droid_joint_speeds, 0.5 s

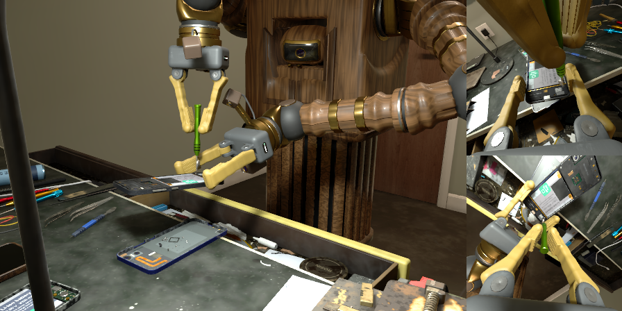R joints 113 -5 59 70 -60 -65 40, 514 68 154, 11 5 -99, 42 -91 0, 8. L joints 64 38 83 116 -17 70 91, 541 94 86, 94 -17 -28, -21 -97 -9, 71. Torso joints 334. Camera 989 571 296, -72 -64 -27, -67 74 0

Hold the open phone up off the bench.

[0.15, -0.11, -0.26, -0.01, 0.35, 0.16, 1.93, 1.00, 0.00, 0.00, 0.00, 0.00, 0.00, 0.00, 0.00, 0.39, 0.000]
